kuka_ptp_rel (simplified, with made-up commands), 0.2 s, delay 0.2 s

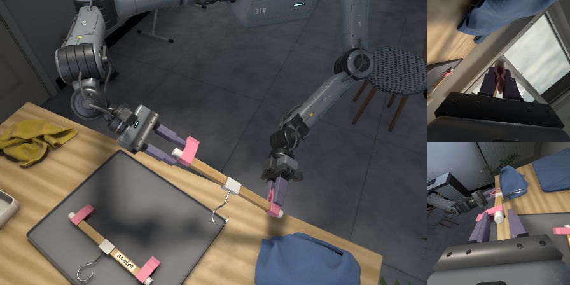R joints 105 76 -97 79 -59 46 -117, 564 -433 1059, 40 72 -57, 78 -59 -19, 40. L joints 52 -5 -90 57 36 -23 -1, 664 -206 888, 88 -47 0, 28 52 81, 21. Torso joints 332. Camera 985 -420 1630, -59 11 -80, 23 97 -3

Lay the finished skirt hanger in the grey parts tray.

R: PTP_REL {A1 0.56, A2 -2.49, A3 -1.67, A4 -0.95, A5 -2.45, A6 -2.32, A7 -3.19}
L: PTP_REL {A1 0.63, A2 -0.53, A3 -2.19, A4 -1.42, A5 0.82, A6 -0.20, A7 -3.39}
L: GRIP(0.0)
